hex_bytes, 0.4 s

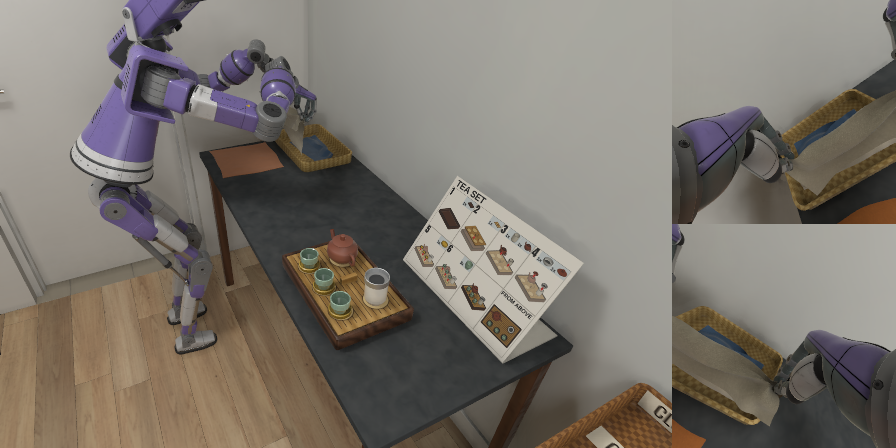R -99 656 1606, 0 100 0, 90 0 44, 0, tips 15 38 124, 22 49 125, 3 47 125, -12 47 121. L -193 656 1795, 0 100 0, -89 0 -45, 0, tips 15 -37 123, 22 -48 125, 4 -45 124, -12 -47 122. Base. Camera 1636, 2 59 81, 100 -3 0

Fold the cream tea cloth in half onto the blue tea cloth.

870840800800800800FFF80080080080080080080080080080080080078B7C8800800800800FFF800800800800800800800800800800800800800800800
